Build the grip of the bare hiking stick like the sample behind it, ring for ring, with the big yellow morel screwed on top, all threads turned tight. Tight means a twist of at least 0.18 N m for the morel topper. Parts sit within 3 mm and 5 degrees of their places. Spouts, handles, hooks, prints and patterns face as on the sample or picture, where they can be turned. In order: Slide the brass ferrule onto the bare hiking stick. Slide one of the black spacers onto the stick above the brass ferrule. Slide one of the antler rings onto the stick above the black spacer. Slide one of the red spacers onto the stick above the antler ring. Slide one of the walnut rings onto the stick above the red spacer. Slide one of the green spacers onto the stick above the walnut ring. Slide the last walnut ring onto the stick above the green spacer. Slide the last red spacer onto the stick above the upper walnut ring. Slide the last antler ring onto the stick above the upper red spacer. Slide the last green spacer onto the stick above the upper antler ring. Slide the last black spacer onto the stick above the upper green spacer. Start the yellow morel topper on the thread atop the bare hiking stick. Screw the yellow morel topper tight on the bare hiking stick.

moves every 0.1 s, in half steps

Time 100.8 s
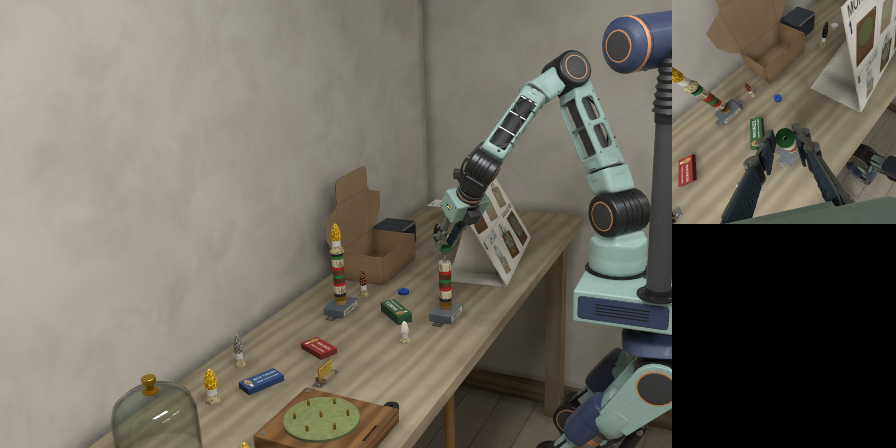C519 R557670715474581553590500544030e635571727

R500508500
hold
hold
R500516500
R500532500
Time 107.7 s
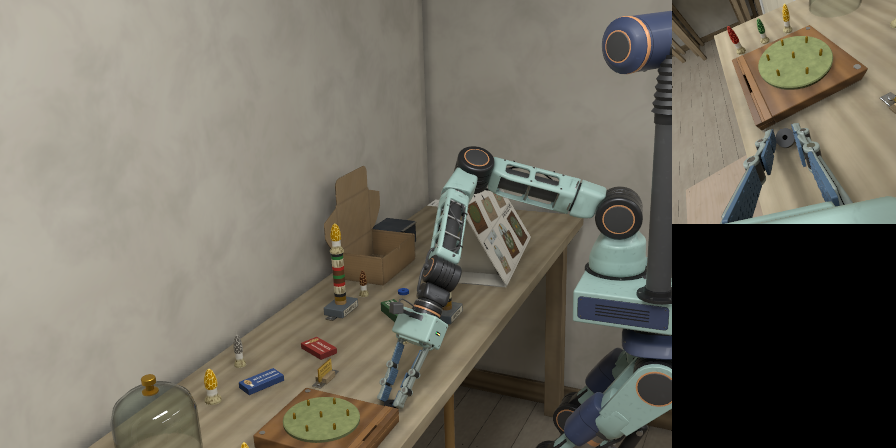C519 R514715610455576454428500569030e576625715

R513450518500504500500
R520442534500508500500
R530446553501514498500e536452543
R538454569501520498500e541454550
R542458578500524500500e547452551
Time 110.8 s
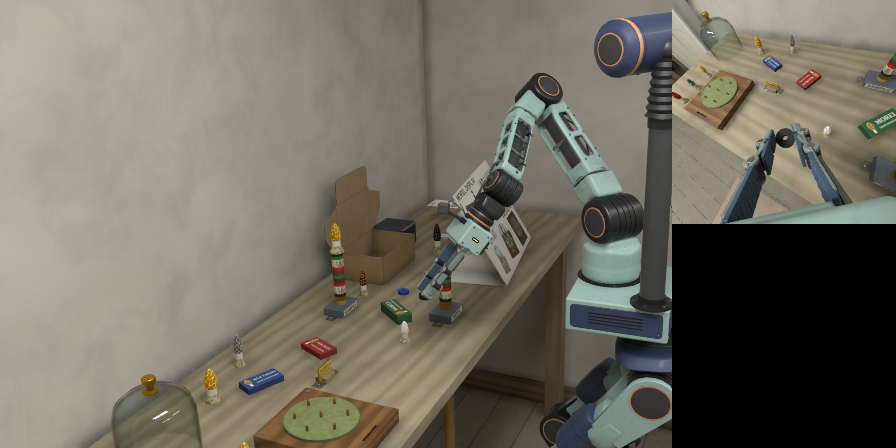C519 R539677658436577490484500599030e621585737

B503524500
B504526500
B505528500
B505529500
B504531500
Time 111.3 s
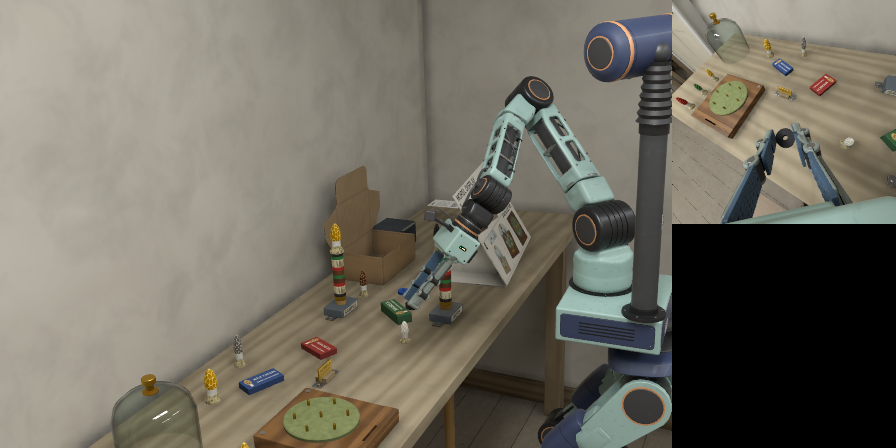C519 R530677646437577490484500599030e612585725

B504532500
B505534499
B506535499
B506536500
B506537500
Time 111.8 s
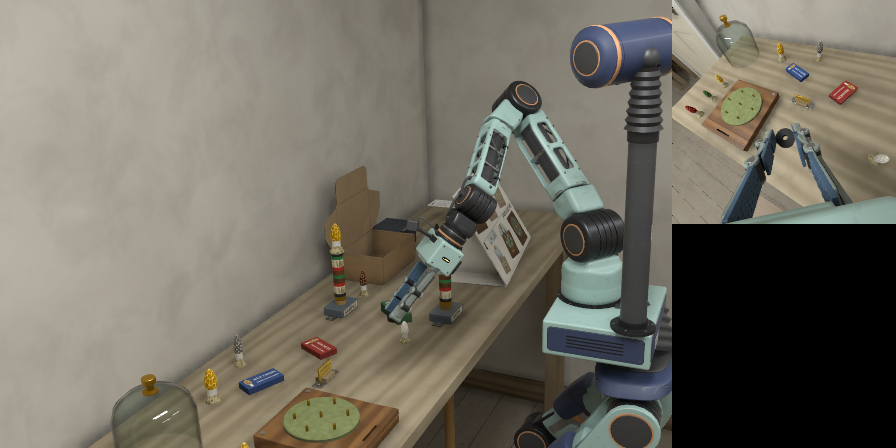C519 R518676631436577490485500599030e601585710

B505538500
B505538500
B506539500
B506540500
B506540500
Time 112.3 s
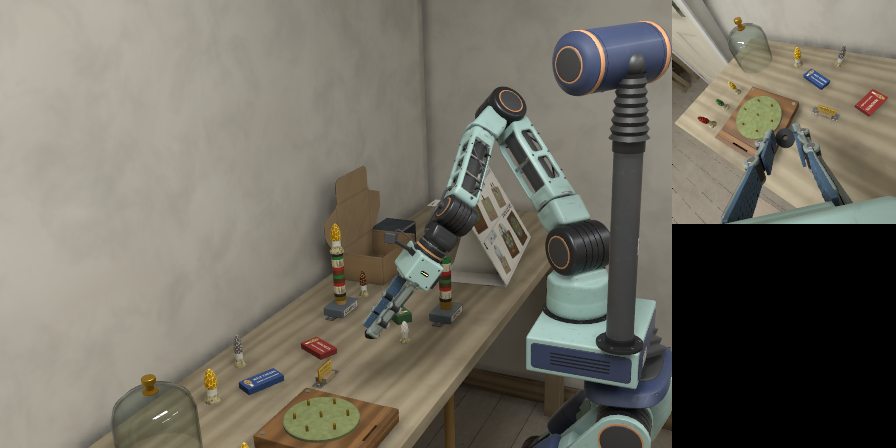C519 R505677614436577490485500599030e589585693

B506540500
B506540500
B506540500
B506540500
B506540500
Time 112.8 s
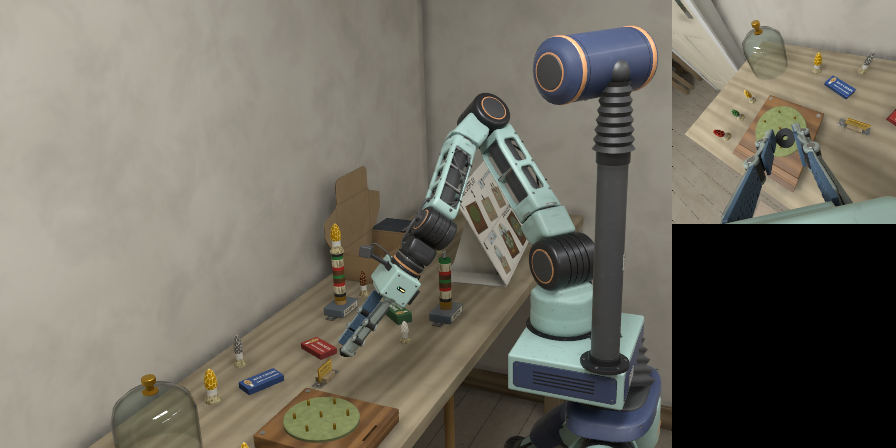C519 R492677596436577490485500599030e575585675

B506540500
B506539500
B506538500
B506538500
B506537499
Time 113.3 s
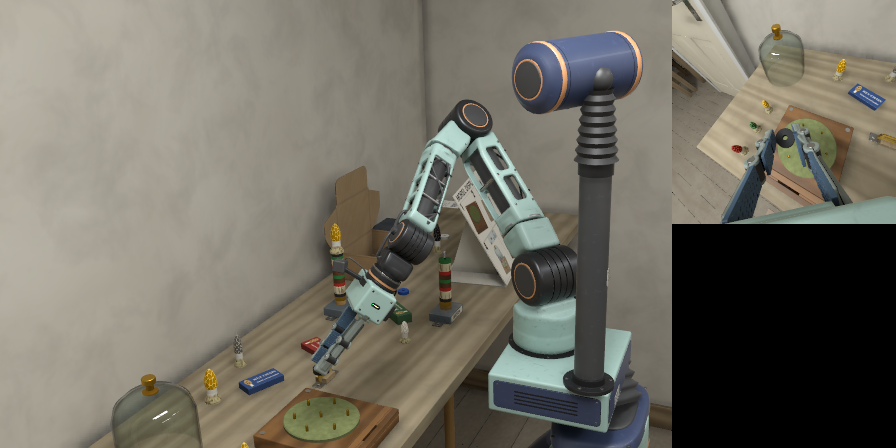C519 R480677581436577490485500599030e562585658

B505535499
B505534500
B505533500
B505531500
B504530500
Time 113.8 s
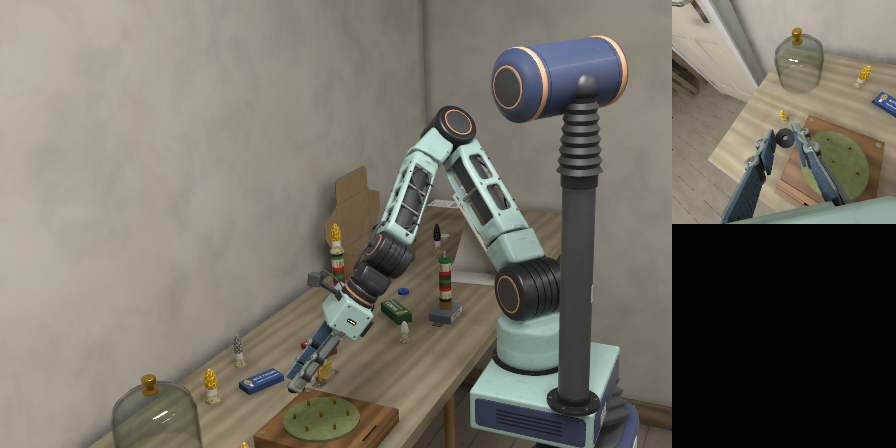C519 R469677566436577490485500599030e551585643

B504528500
B504526500
B504524500
B504523500
B503521500
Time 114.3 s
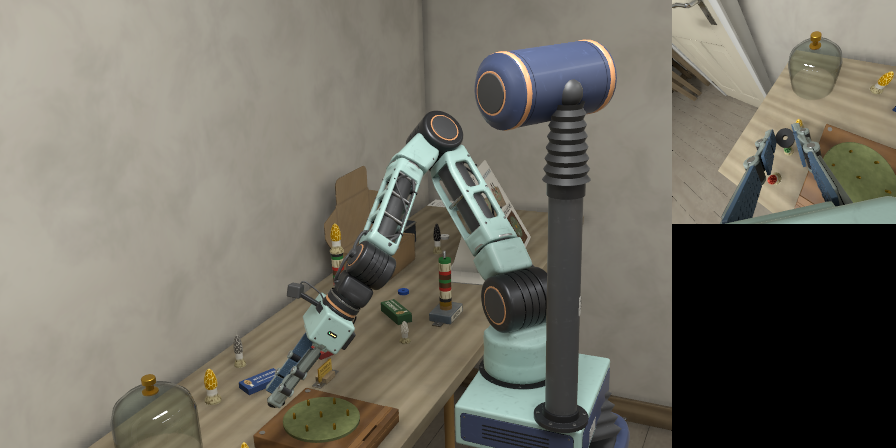C519 R461676555436577490485500599030e543585632

B503519500
B502517500
B502515500
B502512500
B502510500
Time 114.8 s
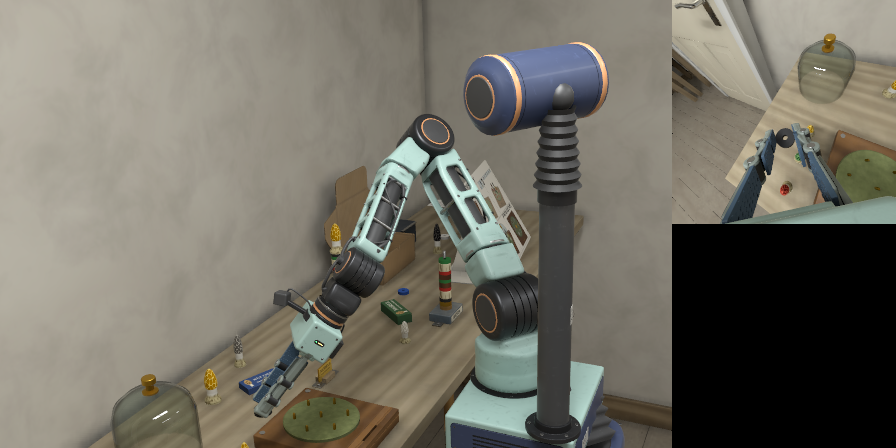C519 R455677547436577490485500599030e537585625

B501508500
B501506500
hold
hold
hold
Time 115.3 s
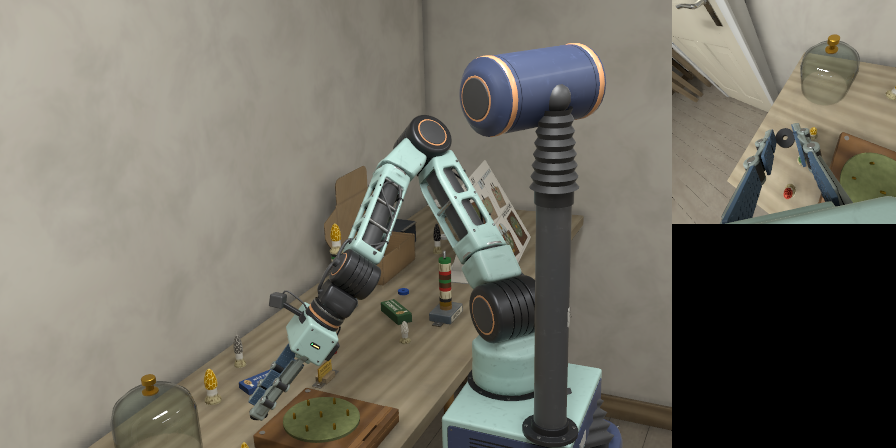C519 R454677546436577490485500599030e536585623

hold
hold
R497498519500502500500
R493496542500504500500
R489494569500510500500
R488492589500518500500
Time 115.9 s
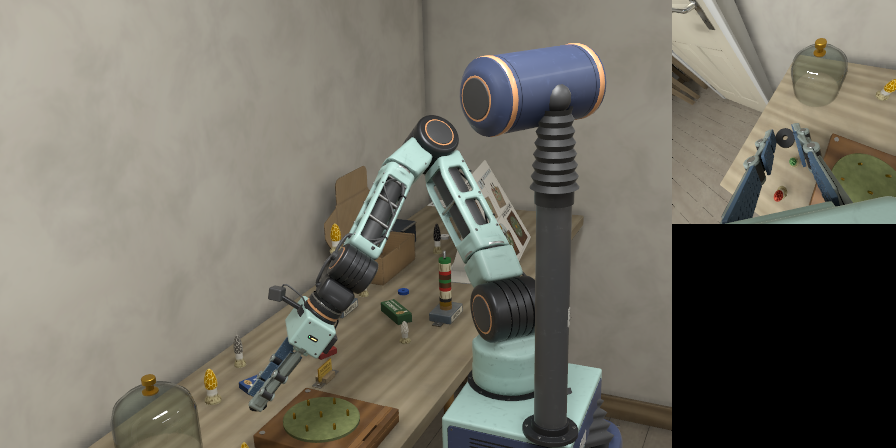C519 R452676554436577492489500599030e541587627

R490490602500522500500
R493490608502524501500e559512530
R499490611502528501500e557510524
R505488612500530500500e558504515
R510486610500532500500e559500509
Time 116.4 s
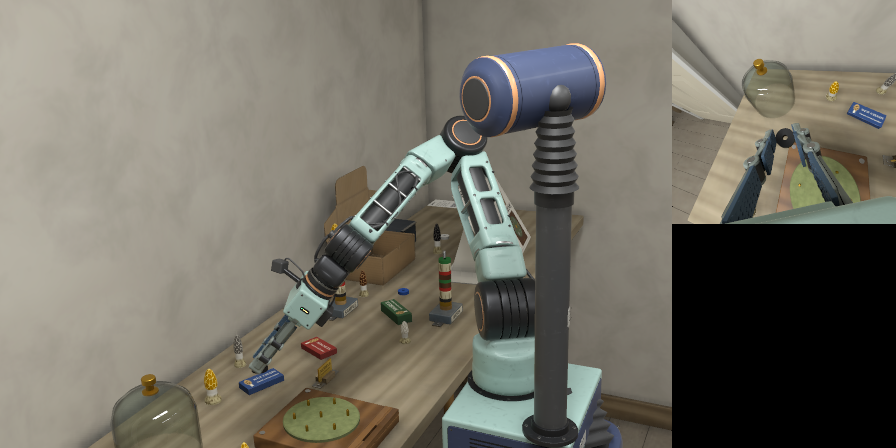C519 R451673584436577507512501599030e557589634

R516486613502534501500e557500504
R523488608503534499500
R530486608501534498500
R537486607500536500500
R543486605502538501500
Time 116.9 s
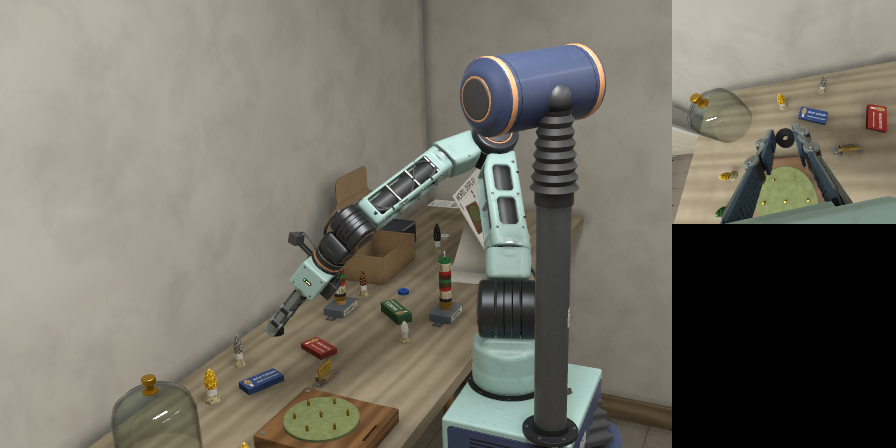C519 R459669614442577527542501591030e574589634

R549484602503538499500e551496489
R555484596501538498500
R561486593500538500500
R566484593502538501500
R568484589503538499500
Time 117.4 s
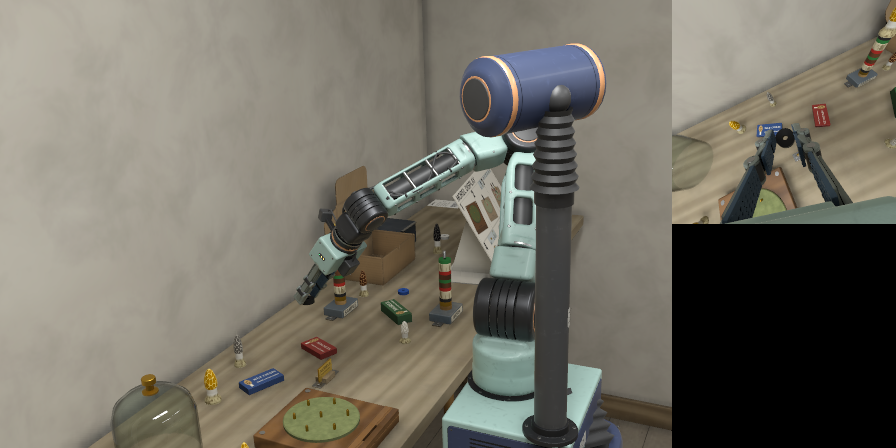C519 R472666638453577544569501573030e588589630

R569486586501538498500
R571486587500538500500e535498482
R573486588501538498500e531498485
R571488587501538498500e523496483
R572488585501538498500e521494482
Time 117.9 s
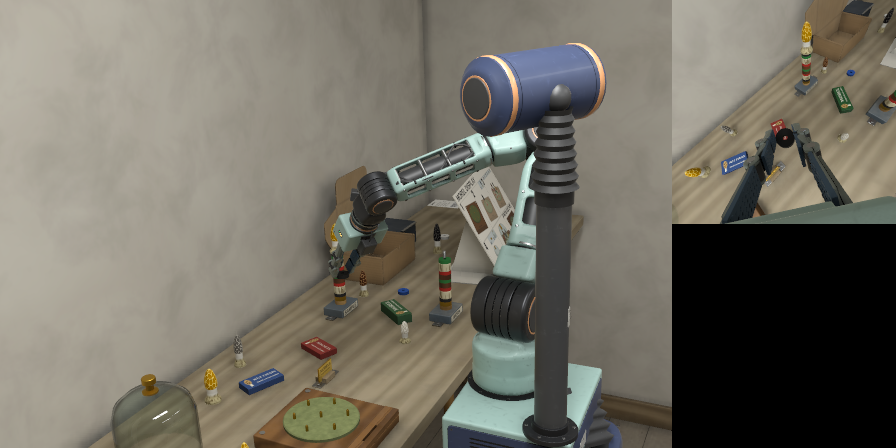C519 R494661664473577558591500541030e598588625

R575488584502538501500e519496483
R576492582502536501500e517496486
R576492582501534498500e513498489
R577494581501532498500e511500492
R579498577501530498500e512502495
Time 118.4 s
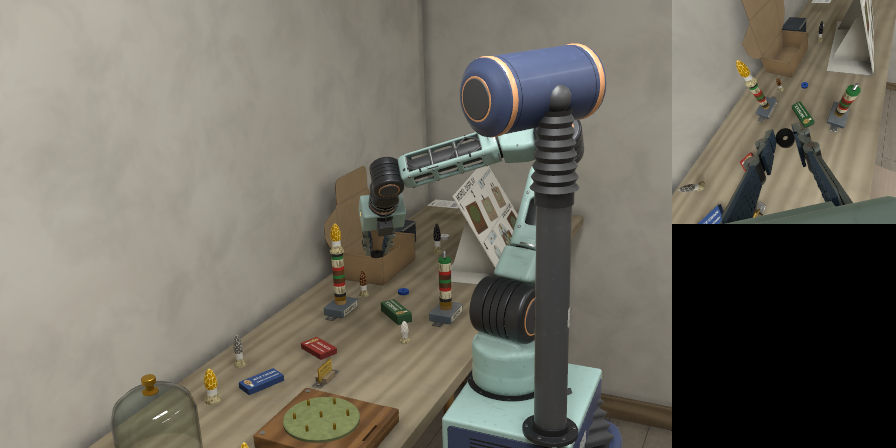C519 R515659686494577564600500509030e603588622

R580500578502530501500e513504498
R581502576502528501500e512510502
R582504575501526498500e511510504
R585506574501526498500e511512506
R582506572502522501500e514516508
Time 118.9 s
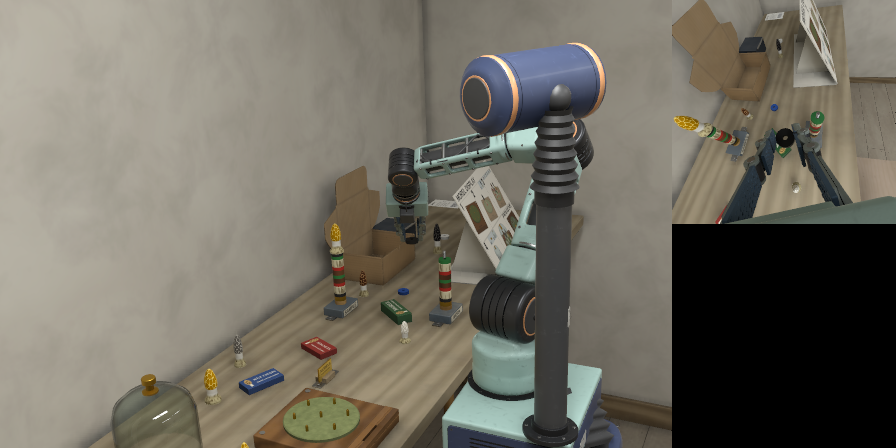C519 R538660707511577563599500483030e607591623

R579510568502514501500e522520505
R577512563500508500500e528524504
R561514547e524522502
R544516533e518516501
R522514519503500499500e510510503
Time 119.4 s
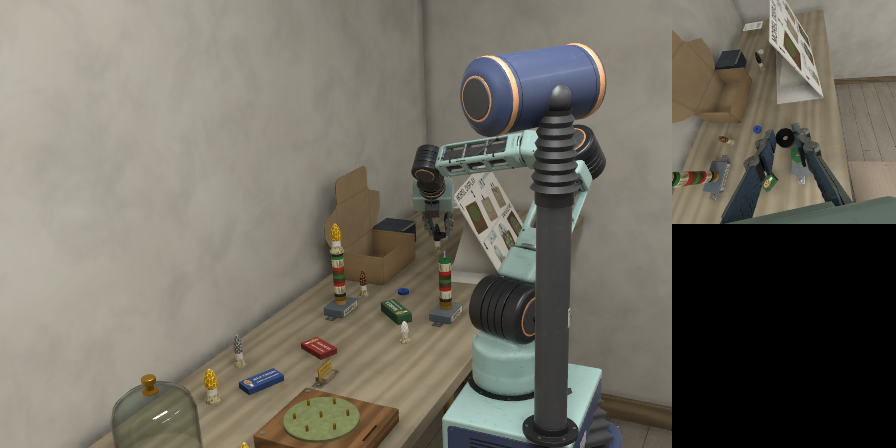C519 R555663721515577562597500476030e613596624

R509510509
R503506504
hold
hold
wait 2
R500502484
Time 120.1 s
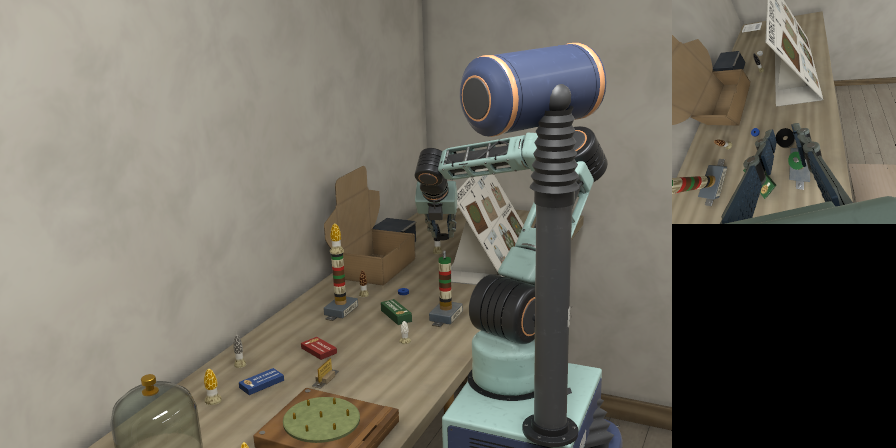C519 R557665723516576563597500476030e613597624

R498506470
R499510465
R497514469
R499516477e507502495
R500516487
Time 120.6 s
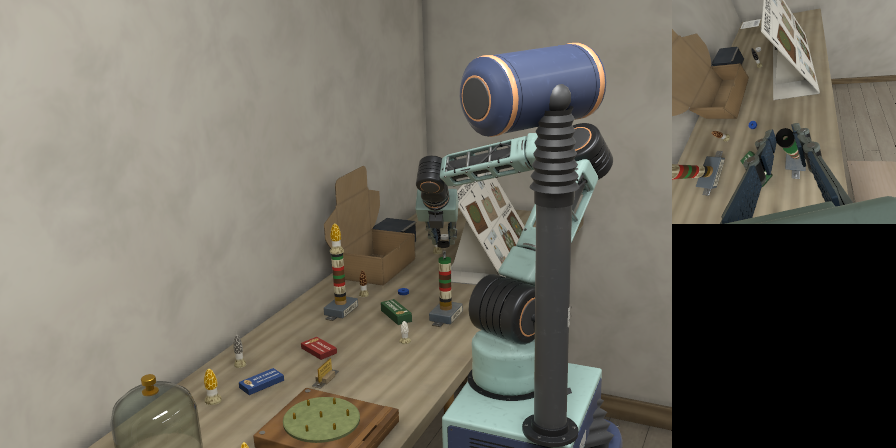C519 R556667716516576563597500476030e615595621

R500516496
R498512499
R500512500
R500512500
R500508500
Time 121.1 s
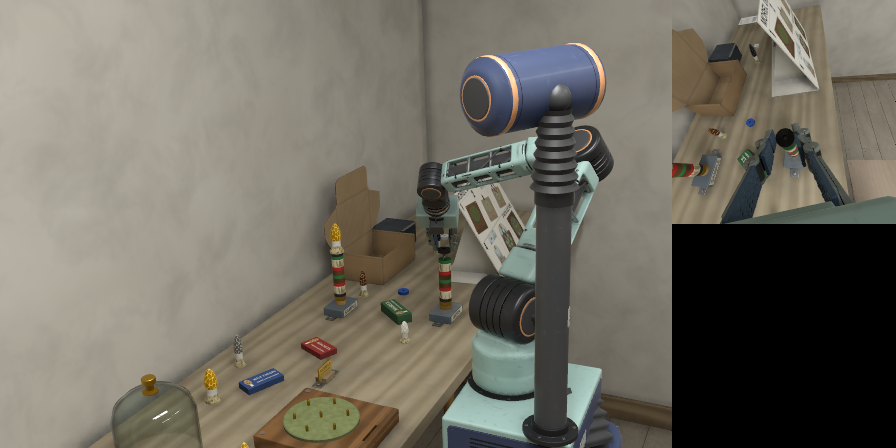C519 R556672715516576563597500476030e615596622

hold
hold
R500510500
R500520500
R500524500
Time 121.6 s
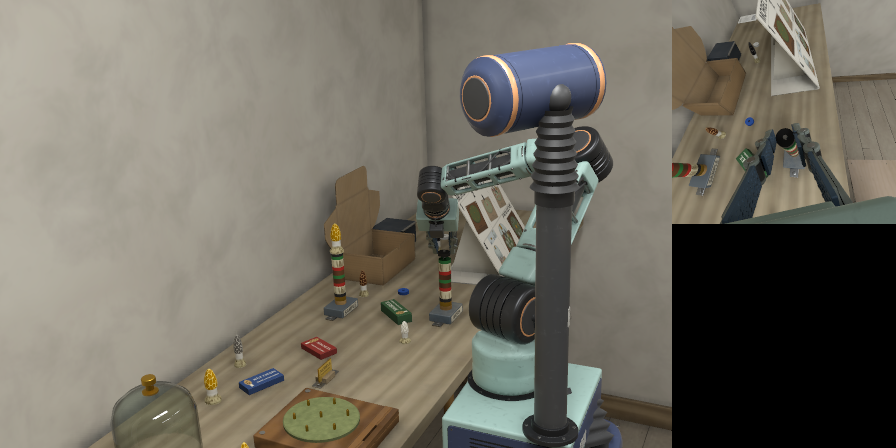C519 R556674715516576563597500476030e615597622

R500518500500500500513
hold
R498504499
hold
hold
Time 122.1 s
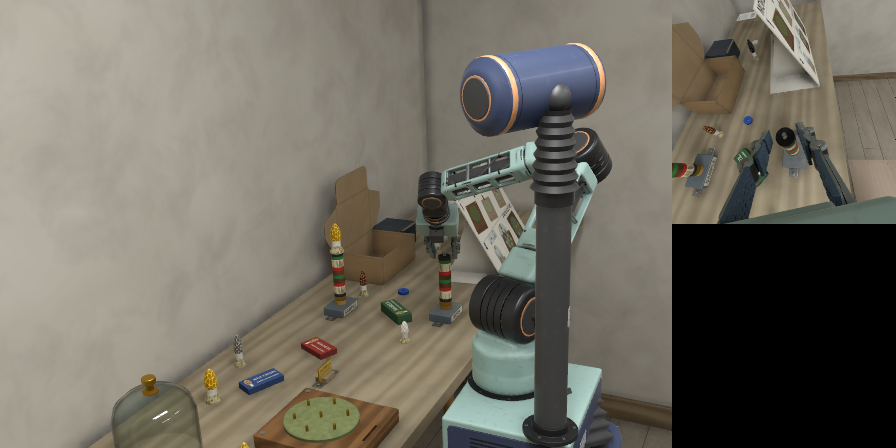C519 R556677715516576563597500476043e615598623

hold
R497484489500500500515e504496493
R488468475e501486485
R469458456498496499500e490474481
R449460443496494498500e480468482
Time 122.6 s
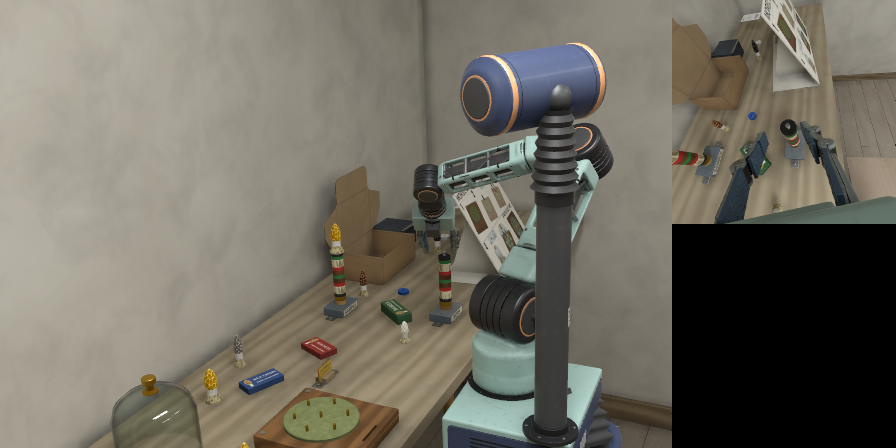C519 R552670708515577562597500477058e615595621

R427474433492490498500e471472495
R417492432489486496500e465482510
R411504433486482497500e459490521
R406508435484480496500e455494528
R406512439484478496500e450500534
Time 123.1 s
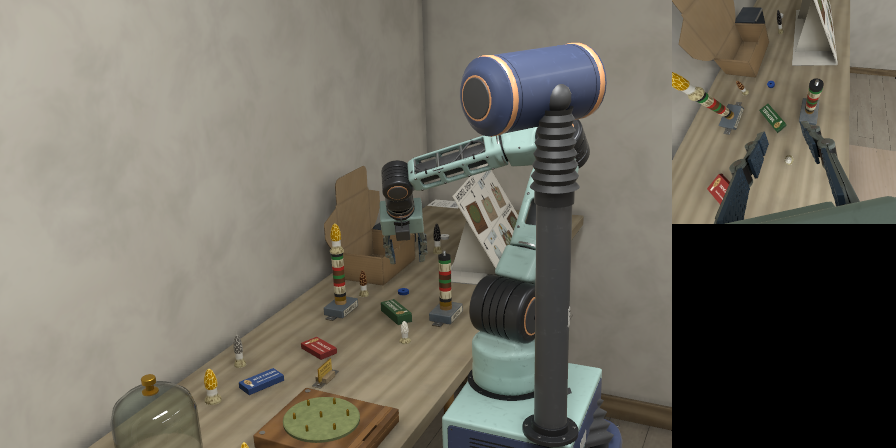C519 R528669690508583555600495493058e605590623

R402514442482476495500e446504537
R404516443481476497500e442510539
R404518443481476497500e439514542
R403518445481474497500e436518542
R403516445480474496500e430520541
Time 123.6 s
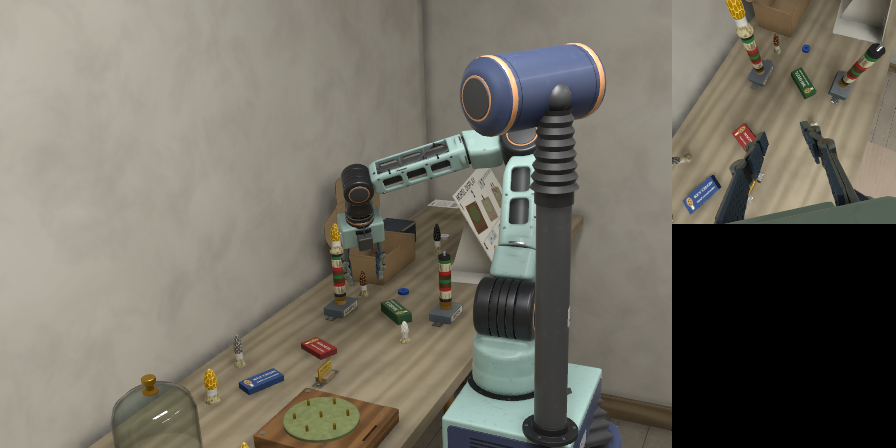C519 R501673674501591541598491517058e588592634

R401518444480474496500e426524539
R403518445482474495500e423528537
R403520445481472497500e420532534
R403520445480472496500e416534529
R402520446481474497500e411538525
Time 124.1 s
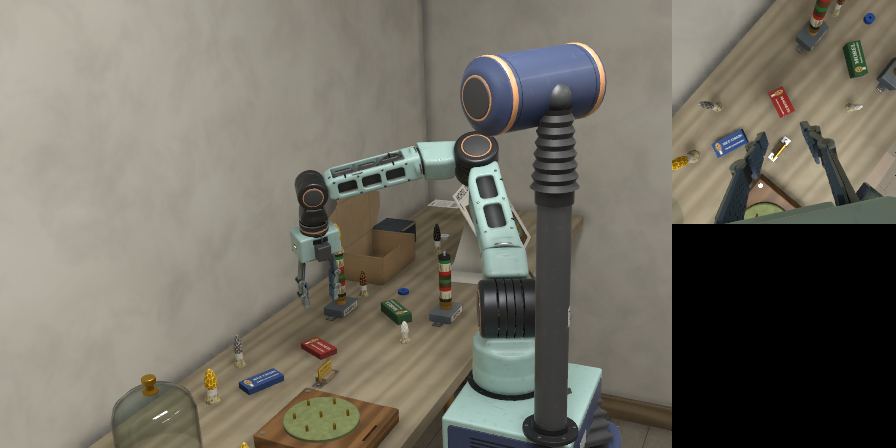C519 R474678659498597523590491543058e566600643

R403520447483476498500e411538517
R403520445483476498500e406540510
R404518446484478496500e405542503
R403518447486478497500e403542495
R402518446485480499500e401542485
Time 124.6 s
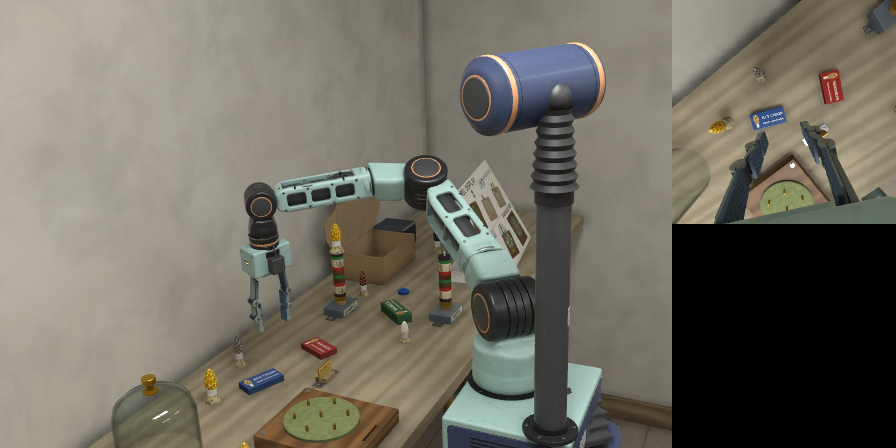C519 R450683645499600509579495561058e539611645

R403520445488482498500e400540475
R402520446489484499500e400540466
R403520447493490501500e403538456
R408524452497496501500e410536448
R418526458
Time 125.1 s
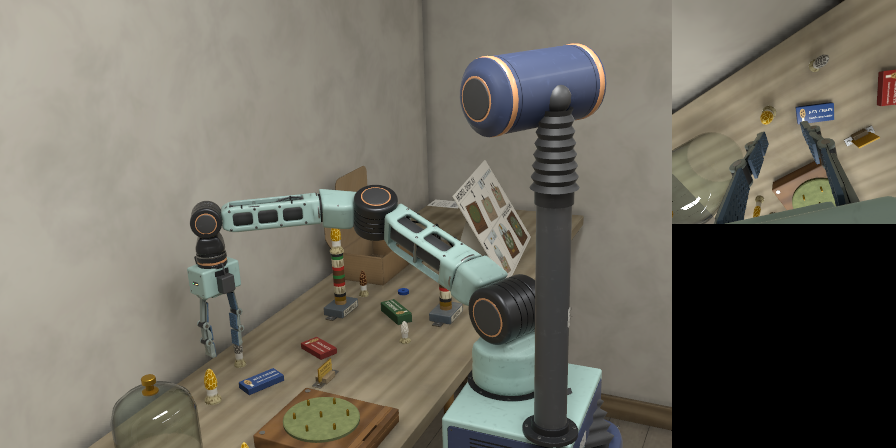C519 R422690630501600499572500570058e511622634

R438528468
R464526483501500503500
R481520492
R492510498
hold
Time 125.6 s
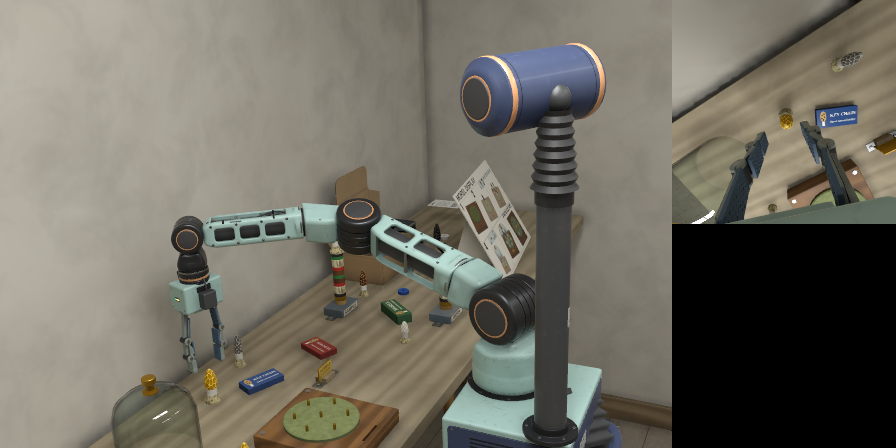C519 R414695626501600500571500570058e502627627

hold
hold
R500512512500500500494
R501528519500500500486
R500550516
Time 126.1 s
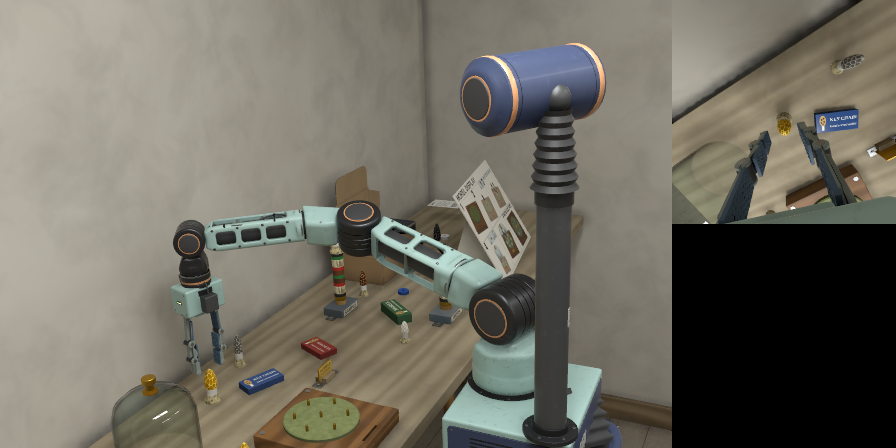C519 R415699628500600500572500570045e502628628

R499562506
R500558500e503530511
R500540500e504524509
R500520500
hold
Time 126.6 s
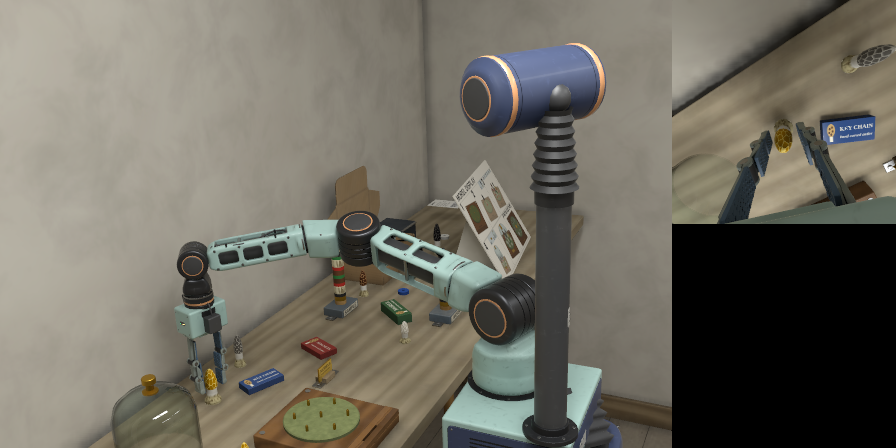C519 R415710629500600500572500570044e502635630

hold
R500500500501500503474
hold
R500500500500500500500
hold
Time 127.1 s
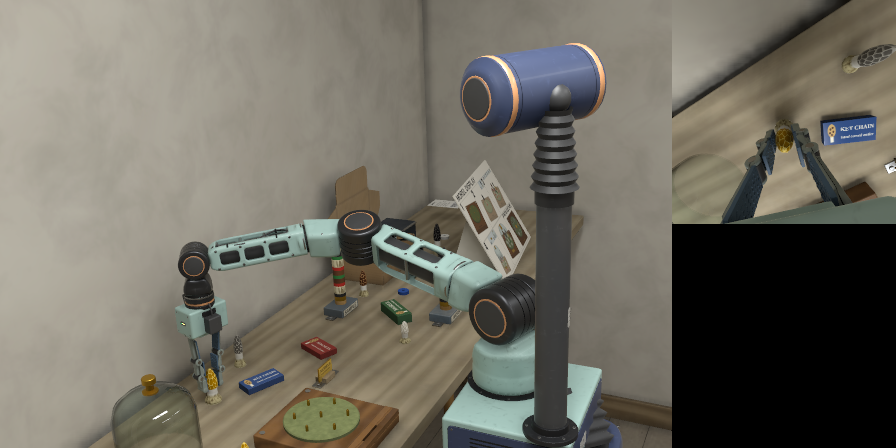C519 R414710629499600500572500570028e503634631

R500500500
hold
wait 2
R504482502
R511462506
R531444519
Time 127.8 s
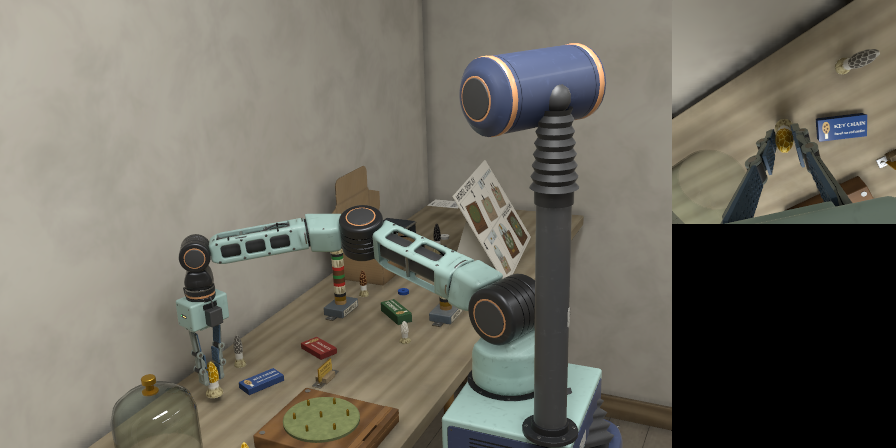C519 R416705630499600500572500570027e504632631

R552438531
R570444543e569462545
R582458550e581470549
R591468554499504497500e586472547
R594472553499508497500e588472539
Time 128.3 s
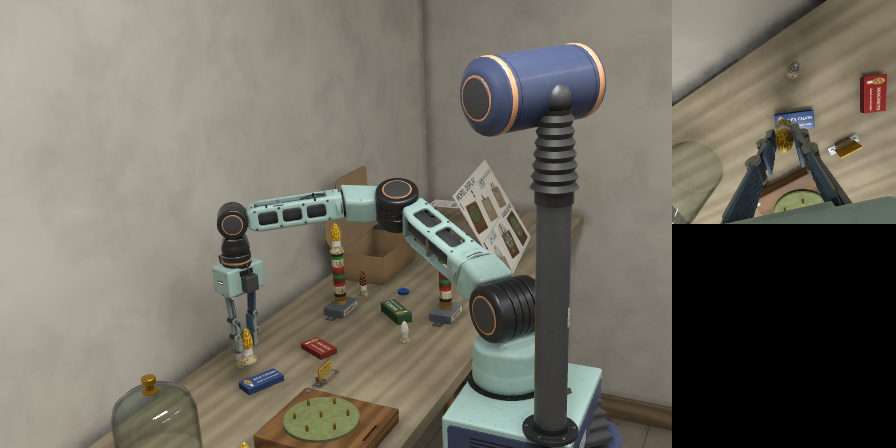C519 R437692642499600500573500568027e523622643

R593474555499512497500e589474533
R593474555498512499500e588476527
R595474556498514499500e589476521
R595474556499514497500e588478514
R591474554501514498500e584480509
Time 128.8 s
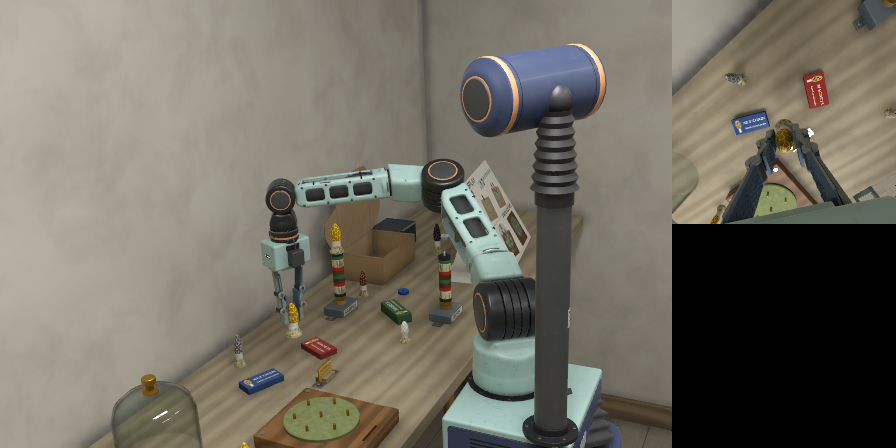C519 R460686656499600500580501560027e548615650

R589474553501516498500
R590474556498516499500
R592474557498516499500
R592474557501518498500e575488493
R590474556501518498500e570492493
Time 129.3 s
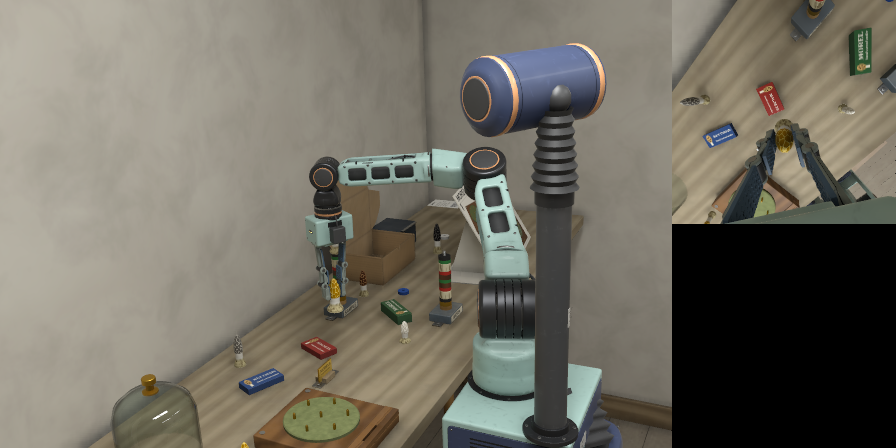C519 R485679671499600500588501547027e571610649

R590474556499516497500e566492488
R592474557498516499500e563490484
R593474555500516500500e559492484
R593472555501516498500e555492482
R592472553501516498500e549492481
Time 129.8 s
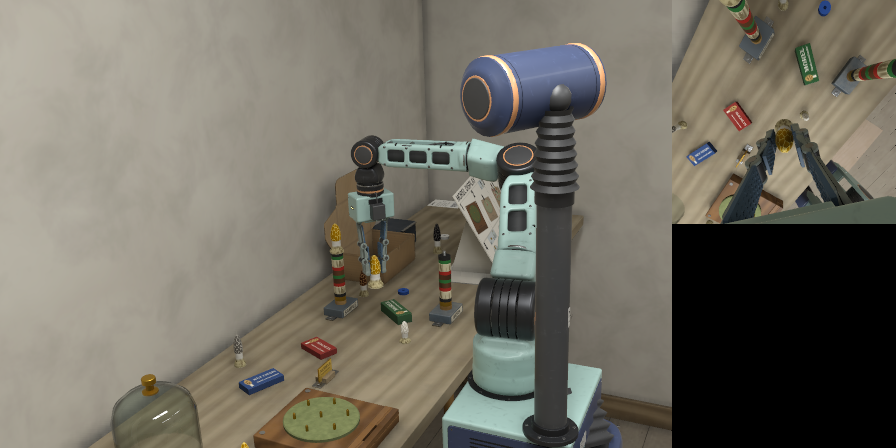C519 R510672686499600500594501533027e588608645

R591472550501514498500e547492480
R592472548501514498500e543494480
R596470550501514498500e537496482
R594470549500512500500
R592472548500508500500
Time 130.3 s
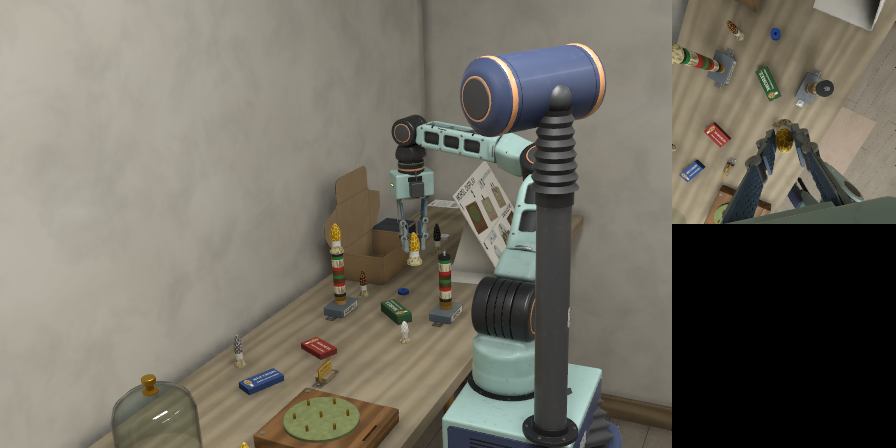C519 R538663701499600500598501520027e600607640

R591476545501506498500
R583480543
R568488535e512508500
R548496524
R528502515
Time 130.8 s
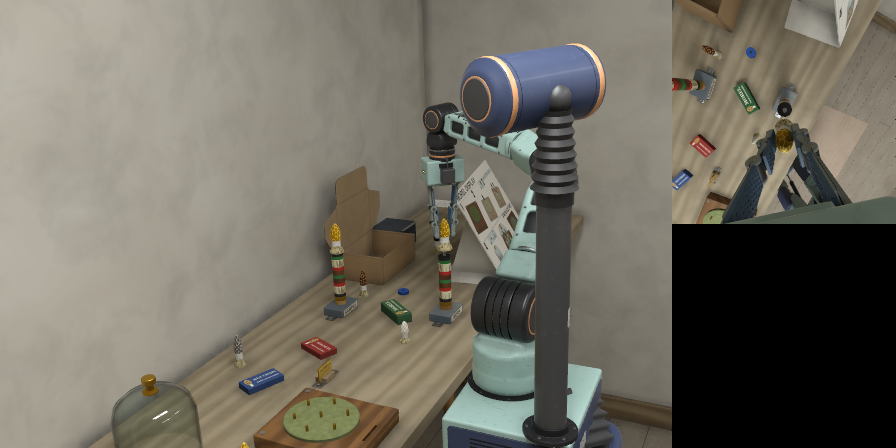C519 R557659710499600500598501518027e605608638

R514504508
hold
R502500501
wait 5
R498500499
hold
hold
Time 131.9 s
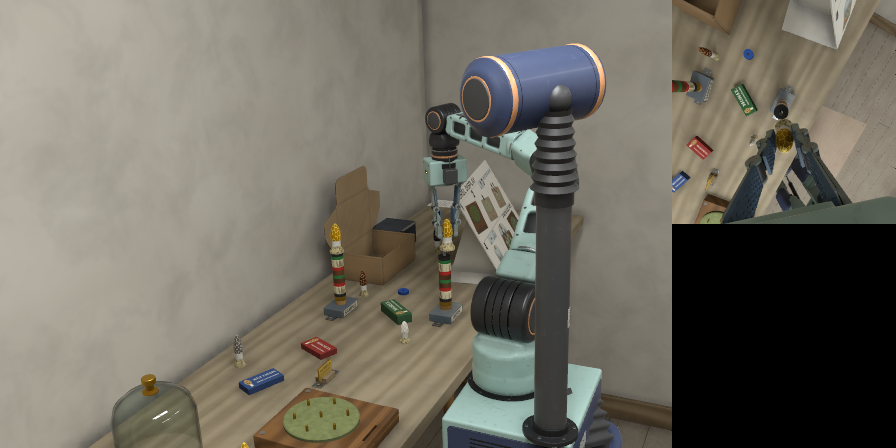C519 R558660711500600500598500518027e605608638

hold
R499502511
R496504523
R494506528
R495508527
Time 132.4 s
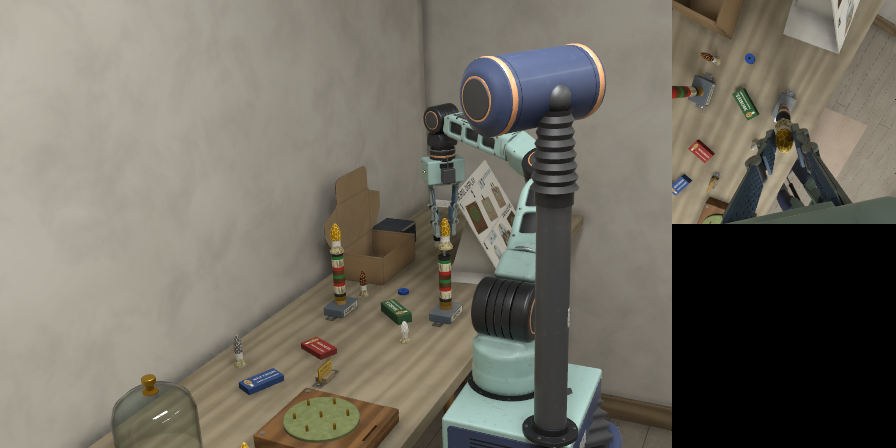C519 R557661715500600500598500518027e602609641

R497508519
R499506511
R500506504
R500508500
R500512500
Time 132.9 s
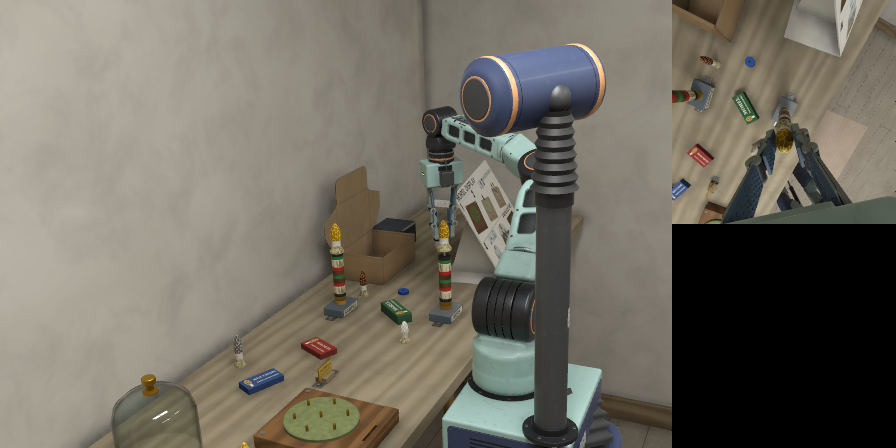C519 R557663717500600500598500518027e600611642

R500512500
R500510500
hold
hold
hold
R500504500
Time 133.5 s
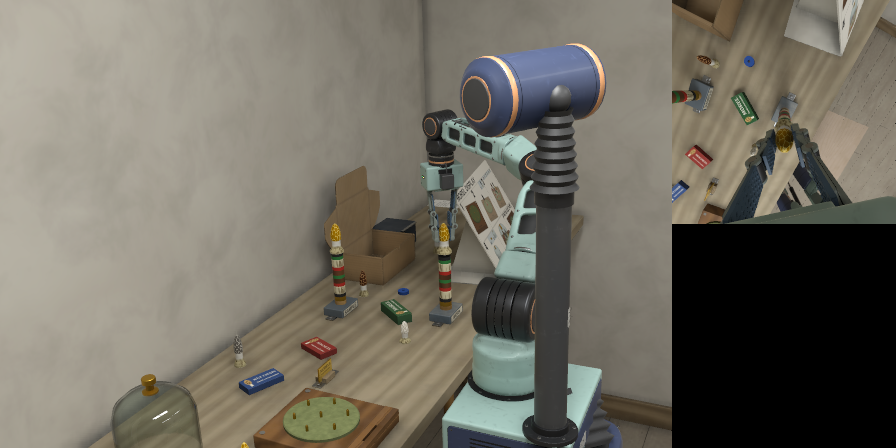C519 R557665717500600500598500518027e600611643

R500508500500508500500
R502506501500546500500e502502501
R502504501499588502500
R502504501499608502500
R503504499500610500500e497484494
